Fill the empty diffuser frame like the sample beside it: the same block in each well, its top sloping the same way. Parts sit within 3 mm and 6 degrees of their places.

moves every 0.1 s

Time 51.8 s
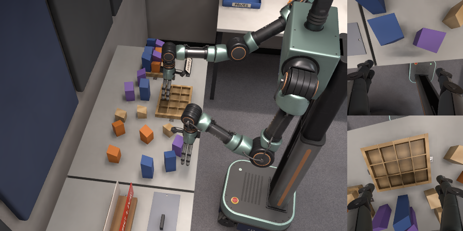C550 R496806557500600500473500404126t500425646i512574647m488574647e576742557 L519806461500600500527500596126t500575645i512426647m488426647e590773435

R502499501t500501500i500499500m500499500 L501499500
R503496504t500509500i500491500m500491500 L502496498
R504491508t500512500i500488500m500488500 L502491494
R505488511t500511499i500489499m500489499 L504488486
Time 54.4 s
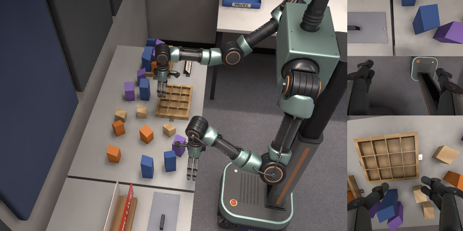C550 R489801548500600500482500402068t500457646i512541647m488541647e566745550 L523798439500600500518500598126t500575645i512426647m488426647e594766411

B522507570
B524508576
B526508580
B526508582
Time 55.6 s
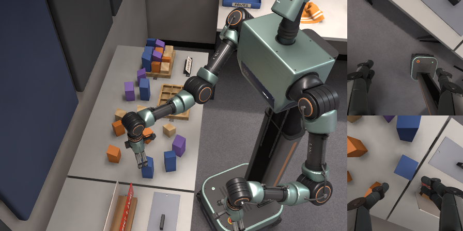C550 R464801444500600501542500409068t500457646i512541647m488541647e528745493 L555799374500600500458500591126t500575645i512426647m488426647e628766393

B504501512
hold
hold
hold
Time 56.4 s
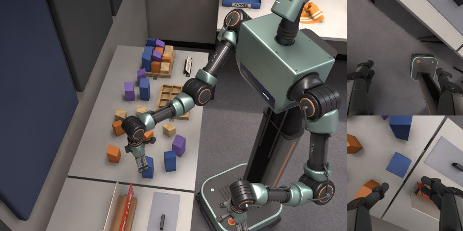C550 R465801441500600500544500410068t500457646i512542647m488542647e527745491 L557799373500600500456500590126t500575645i512426647m488426647e629766393

R490501534500492500500t500498500i500503500m500503500
R486501544499488500500
R484502551500485500500
R483502554500484500500
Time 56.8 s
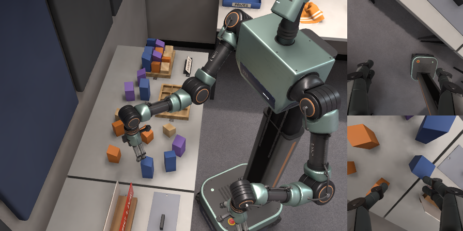C550 R460801454500600500555500417073t500454646i512545647m488545647e525752500 L557798373500600500456500590126t500575645i512426647m488426647e629766393

R482504554500484500500
R482506554500484500500
R483507553500484500500
R483507553500484500500
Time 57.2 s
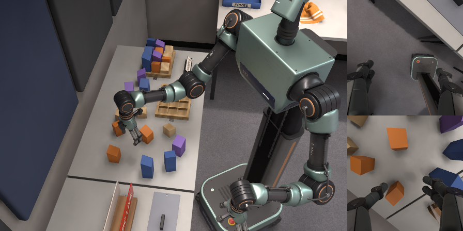C550 R451804479500600500575500434073t500454646i512545647m488545647e522757514 L557798373500600500456500590126t500575645i512426647m488426647e629766393

R483508553500484500500
R482508553500484500500
R482508553500485500500
R483508552500485500500
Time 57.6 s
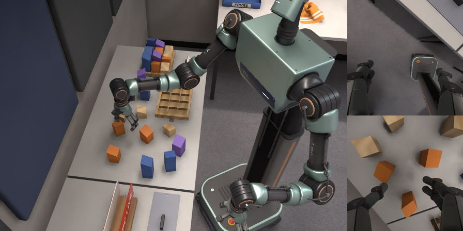C550 R443808500500600500588499452073t500454646i512545647m488545647e517757529 L557798373500600500456500590126t500575645i512426647m488426647e629766393

R483508552500484500500
R483507552500484501500
R484506549500485501500
R486506544500487500500
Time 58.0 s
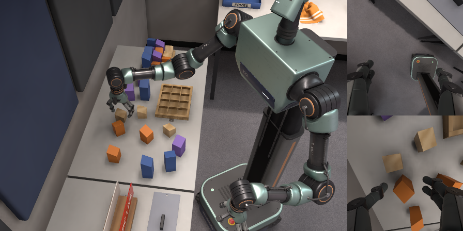C550 R436811519500600500595500470073t500454646i512545647m488545647e513755542 L557798373500600500456500590126t500575645i512426647m488426647e629766393

R489504533500491500500
R494502520500495501500
R498501509
R501500503501499500500
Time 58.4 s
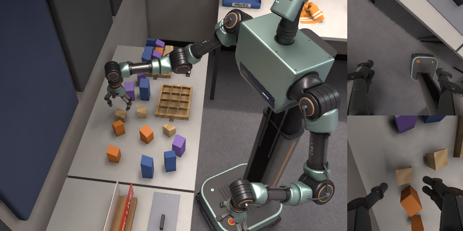C550 R432813531500600500598500482073t500454646i512545647m488545647e510752547 L556798373500600500456500590126t500575645i512426647m488426647e629766393

R501498500
hold
R501500500t500504500i500496500m500496500
R502505500500500501500t500505500i500495500m500495500
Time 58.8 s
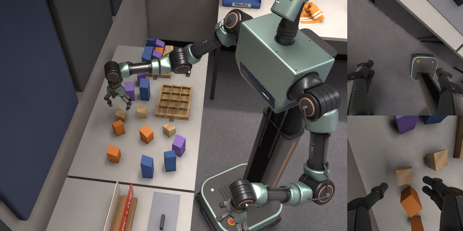C550 R432813531500600500598500482072t500455646i512544647m488544647e510752546 L557798373500600500456500590126t500575645i512426647m488426647e629766393

R502511499i500495500m500495500
R502520499t500505500i500495500m500495500
R501526499t500505500i500495500m500495500
R501529500t500505500i500495500m500495500
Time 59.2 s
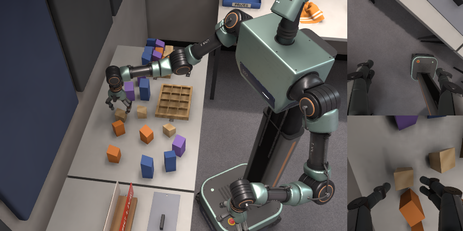C550 R432819531500600500598500482061t500460646i512539647m488539647e510752545 L557798373500600500456500590126t500575645i512426647m488426647e629766393

R501527501t500505500i500495500m500495500
R501520501t500505500i500495500m500495500
R502513500t500505500i500495500m500495500
R502506500t500505500i500495500m500495500
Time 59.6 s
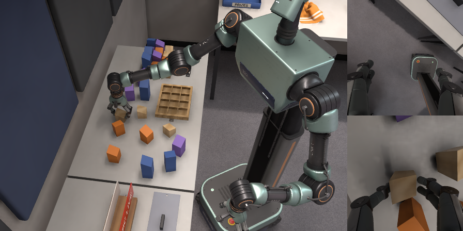C550 R432830531500600500598500482048t500467646i512532647m488532647e509750542 L556798373500600500456500590126t500575645i512426647m488426647e629766393

Rt500505500i500495500m500495500
Rt500501500i500499500m500499500
Rt500510497i500493498m500493498
Rt500520493i500485496m500485496
R501497501t500527490i500480494m500480494
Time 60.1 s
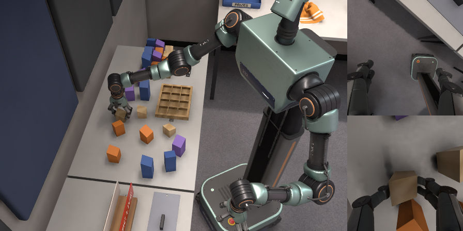C550 R432831531500600500598500482043t500470645i512530646m488530646e509750542 L557798373500600500456500590126t500575645i512426647m488426647e629766393

R501490501
R501480501t500526491i500479494m500479494
R502466500
R505457501500501500500
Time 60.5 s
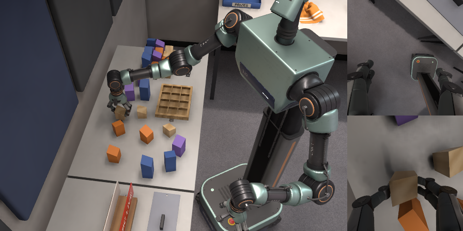C550 R432823531500600500598501482042t500471645i512530646m488530646e511752544 L556798373500600500456500590126t500575645i512426647m488426647e629766393

R514463502500507500500
R527475503499514500500
R543488504499522500500
R555495505500528500500
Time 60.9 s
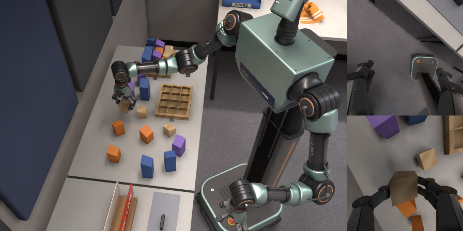C550 R442812532499600500594501465042t500471645i512530646m488530646e520759554 L556798373500600500457500590126t500575645i512426647m488426647e629766393

R560499505500531499500
R560499506500532499500
R560500505499533499500
R560501505499533499500
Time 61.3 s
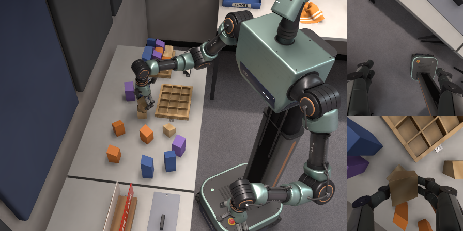C550 R467812534499600501569501428042t500471645i512530646m488530646e537765570 L557798373500600500456500590126t500575645i512426647m488426647e629766393

R559505505500533500500
R559509506500533500500
R559512506499533499500
R557512505499532499500
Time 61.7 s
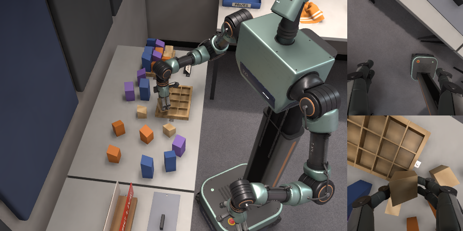C550 R491815536499600501529501404042t500471645i512530646m488530646e555762584 L557798373500600500456500590126t500575645i512426647m488426647e629766393

R556513505500531499500
R550511504500527500500
R538508503500520500500
R523505502500512500500
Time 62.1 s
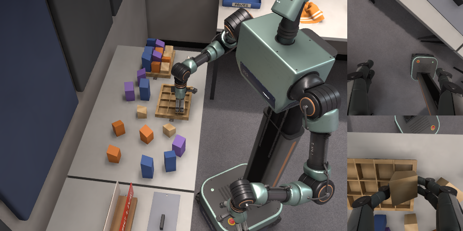C550 R510820538499600501494501400042t500471645i512530646m488530646e570758591 L557798373500600500456500590126t500575645i512426647m488426647e629766393

R511502502
R504500501499502499500
hold
R500500501500500500500
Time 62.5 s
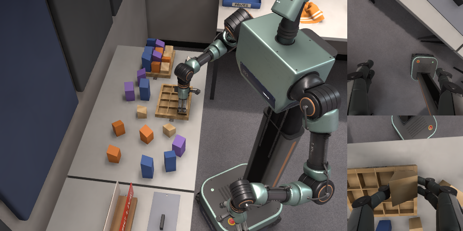C550 R514821538500600500486500401042t500471645i512530646m488530646e572757592 L557798373500600500456500590126t500575645i512426647m488426647e629766393

hold
R501499500
hold
R499502501
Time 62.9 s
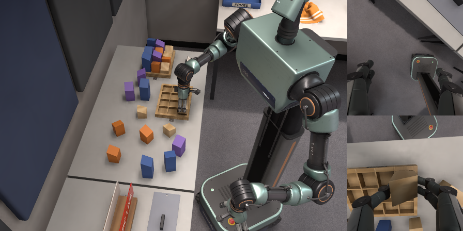C550 R514821539500600501487501401042t500471645i512530646m488530646e572758592 L557798373500600500456500590126t500575645i512426647m488426647e629766393

R498505502
R498507502
R500507501
R501507500
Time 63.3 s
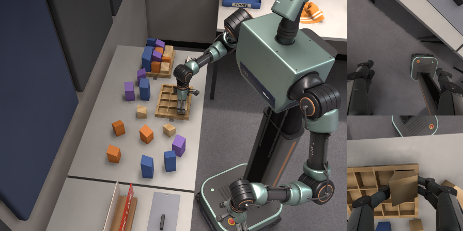C550 R513823539500600501487501401042t500471645i512530646m488530646e572759591 L557798373500600500456500590126t500575645i512426647m488426647e629766393

R502508500
R501510501
R501511501
R501507500
